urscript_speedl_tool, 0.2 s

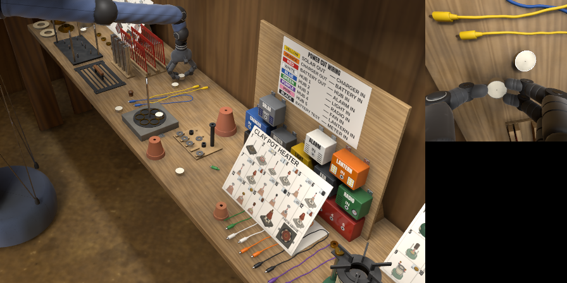R -147 1415 2298, -2 100 7, -95 0 -30, 28, tips 0 -26 158, 15 24 160, -15 24 160. Base. Camera 1439, 1 63 78, 100 -1 0

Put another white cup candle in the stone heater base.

speedl(in_tool([0.108, 0.029, -0.057, 0.00, 0.00, 0.00]), a=5)
rq_move(233)
set_thumb([0.000, 0.000, 0.000])
set_index([0.000, 0.000, 0.000])
set_middle([0.000, 0.000, 0.000])
set_base([0.000, 0.000, 0.00])
